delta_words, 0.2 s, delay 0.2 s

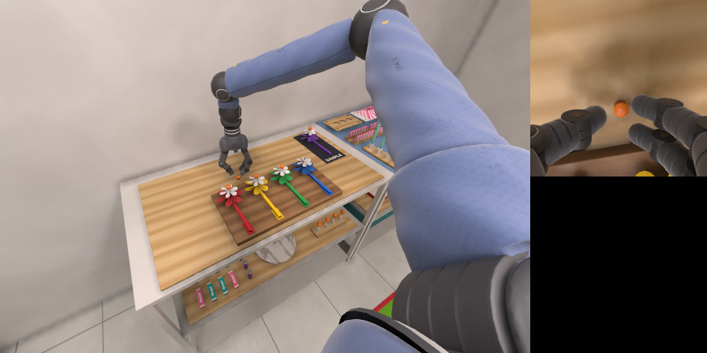R -122 600 722, 0 100 -1, 96 0 27, 22, tips 0 -23 177, 15 21 178, -15 21 178. Base. Head -28 41. Camera 660, 0 66 75, 100 0 0

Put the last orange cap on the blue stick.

R right 1 down 7 tipaway 0 open 1t500500500i500500500m500500500 B500500500
